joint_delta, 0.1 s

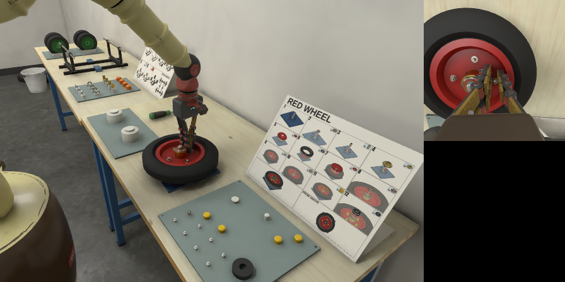R joints -29 23 26 87 0 43 -91, 562 296 67, 0 0 -100, 86 50 0, 12. Torso joints 235. Base. Camera 461 -579 612, 18 84 -52, 98 -19 3

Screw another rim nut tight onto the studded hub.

R519499501501504499479501 B500500500
